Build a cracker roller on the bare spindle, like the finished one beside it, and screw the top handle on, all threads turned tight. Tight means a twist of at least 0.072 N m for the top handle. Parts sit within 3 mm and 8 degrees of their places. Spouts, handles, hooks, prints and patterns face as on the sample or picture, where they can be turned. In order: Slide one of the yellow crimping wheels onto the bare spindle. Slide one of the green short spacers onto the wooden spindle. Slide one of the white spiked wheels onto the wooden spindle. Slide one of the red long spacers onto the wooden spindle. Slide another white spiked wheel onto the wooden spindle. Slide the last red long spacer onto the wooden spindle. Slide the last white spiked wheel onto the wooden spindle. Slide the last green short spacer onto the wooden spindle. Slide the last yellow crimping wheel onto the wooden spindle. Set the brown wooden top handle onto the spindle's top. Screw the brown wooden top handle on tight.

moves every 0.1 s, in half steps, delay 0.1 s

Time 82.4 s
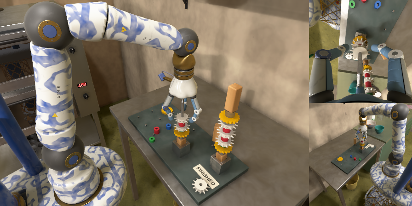C536 R523613385500600500596500528063t500460647i534520647m466520647e449530358

R493492564499510501500
R486510574501512501500
R476528572501516501500
R464540562500518500500
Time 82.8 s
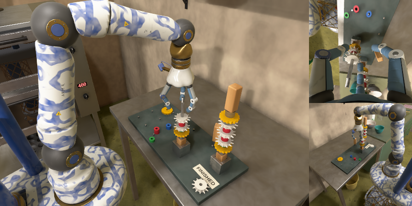C536 R521611397500600500598500520063t500461647i534520647m466520647e450531362

R451554553500520500500
R444566543500522500500
R445576527500522500500
R451580516501522499500
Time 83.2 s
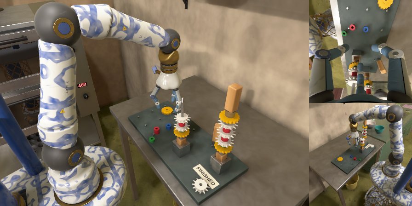C536 R511623409500600499600500505063t500461647i534520647m466520647e449531366

R453572510503520500500
R458562509501518501500
R469550506500514500500
R480542503500510500500
